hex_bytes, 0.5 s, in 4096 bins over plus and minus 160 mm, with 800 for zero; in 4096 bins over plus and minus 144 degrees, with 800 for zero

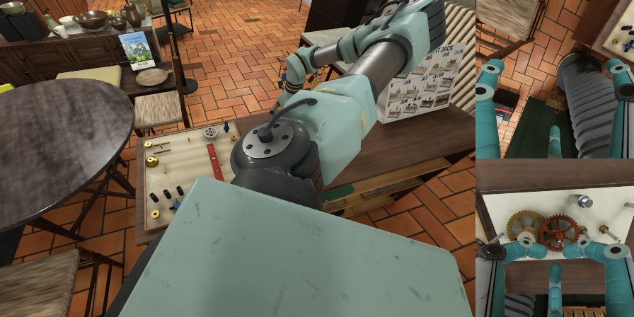R 192 538 591, 0 100 0, 97 0 -22, 24, tips 0 -20 132, 17 10 132, -17 11 133. L -458 277 21, 0 100 0, 32 0 95, 142, tips 0 82 147, 71 -41 147, -71 -41 147. Base. Head -71 53. Camera 652, 0 80 60, 100 0 0

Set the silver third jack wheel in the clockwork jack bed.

73F32184C800800800D46800800800800800800800800800800800800800800800000800800800800800800800800800800800800800800
